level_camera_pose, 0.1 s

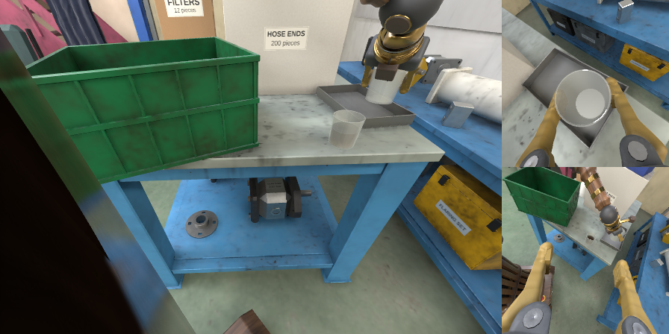R 265 -82 87, -37 54 75, 89 -2 46, 100. L 307 142 480, 43 68 60, 81 0 -58, 64. Camera 233, -1 63 78, 100 1 0
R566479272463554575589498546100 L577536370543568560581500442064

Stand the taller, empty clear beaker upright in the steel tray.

R566479272463554575589498545100 L575539383551568553572500430058
